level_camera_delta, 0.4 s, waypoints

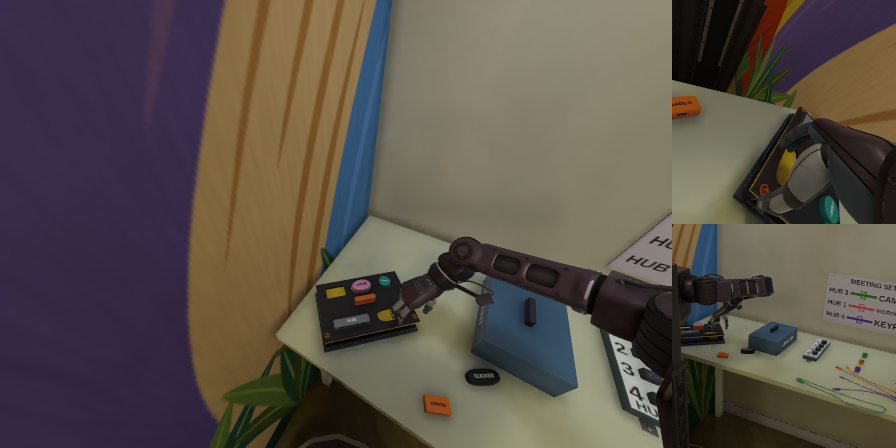R 185 524 273, 0 100 0, -97 0 -25, 62, tips 13 1 104, 20 74 106, 5 77 105, -8 33 56, -18 33 50. Base. Camera 1392, 0 65 76, 100 0 0

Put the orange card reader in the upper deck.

R511500436500446500487t500507500i500496500m500495501l500500499 B500500500
